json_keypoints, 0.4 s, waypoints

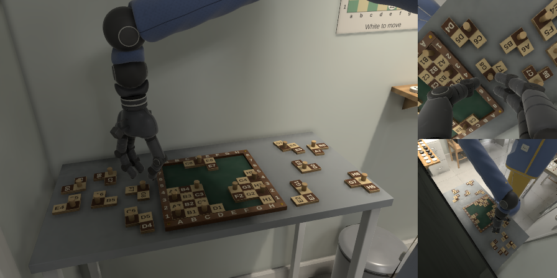R 791 55 64, -1 0 -100, 89 45 -1, 28, tips 0 -26 176, 15 25 178, -15 24 178. Camera 96 300 514, 75 -49 -45, -56 -83 -2
{"arm": {"points": [792.0, 54.5, 184.4, 769.5, 43.9, 64.6, 812.5, 65.6, 64.3], "thumb": [0.0, -26.1, 176.3], "index": [15.2, 24.7, 178.2], "middle": [-15.2, 24.4, 178.0]}}

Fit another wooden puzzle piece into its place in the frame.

{"arm": {"points": [792.7, 56.8, 179.2, 771.7, 46.8, 59.1, 814.3, 68.3, 59.3], "thumb": [0.0, -26.2, 176.3], "index": [15.2, 24.7, 178.1], "middle": [-15.2, 24.1, 177.9]}}
